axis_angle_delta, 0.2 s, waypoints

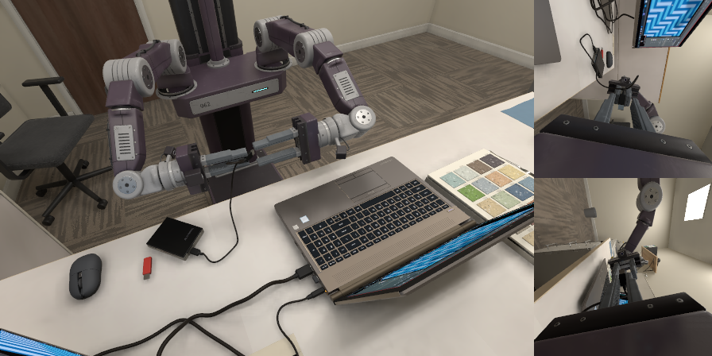R 544 -100 131, 14 99 2, -15 0 99, 15. L 554 -59 135, -8 -99 -6, -19 -4 98, 34. Camera 1038 -205 555, -67 22 -71, 38 92 -8

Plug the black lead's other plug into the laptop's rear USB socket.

right position: 0.0 0.0 0.0; gripper: 0.0
left position: 0.2 2.3 0.1
